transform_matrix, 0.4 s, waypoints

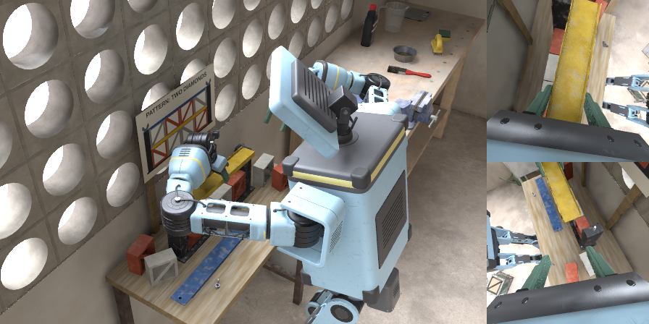R 399 -277 316, 10 56 -82, 98 -18 0, 68. L 450 28 258, -3 -42 -91, -100 3 2, 58. Base. Camera -373 1205 1453, 41 -67 -62, -85 -53 1
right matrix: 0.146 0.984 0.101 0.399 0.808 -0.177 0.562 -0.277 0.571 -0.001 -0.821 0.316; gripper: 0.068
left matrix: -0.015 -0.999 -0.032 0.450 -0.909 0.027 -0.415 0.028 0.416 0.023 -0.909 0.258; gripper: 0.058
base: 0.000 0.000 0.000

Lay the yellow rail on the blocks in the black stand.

right matrix: 0.147 0.984 0.100 0.399 0.808 -0.177 0.563 -0.277 0.571 -0.002 -0.821 0.315
left matrix: -0.014 -1.000 -0.008 0.498 -0.890 0.016 -0.455 0.005 0.456 0.001 -0.890 0.236; gripper: 0.048
